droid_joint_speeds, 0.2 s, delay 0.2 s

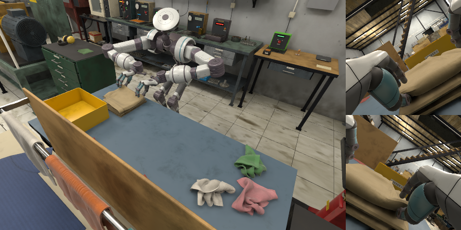R joints 116 37 -95 129 -2 -88 93, 747 -1 70, 66 3 -75, 75 4 66, 27, tips 21 34 154, 30 82 154, 6 82 154. L joints -43 116 61 133 -6 -63 104, 748 209 69, 66 -5 -75, -75 6 -66, 30, tips 21 -31 153, 30 -81 154, 6 -82 155. Torso joints 268. Base. Camera 1586 1126 825, -65 -45 -61, -60 80 5

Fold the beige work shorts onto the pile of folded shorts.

[-0.01, 0.00, 0.00, 0.03, -0.01, -0.03, 0.00, 0.68, -0.001, -0.006, 0.000, 0.000, 0.005, 0.000, 0.000, 0.008, 0.000, 0.00, -0.02, 0.00, 0.03, 0.00, -0.02, -0.01, 0.68, 0.000, 0.000, 0.000, 0.000, 0.000, 0.000, 0.000, -0.008, 0.000, 0.000, 0.000, 0.000, 0.00]
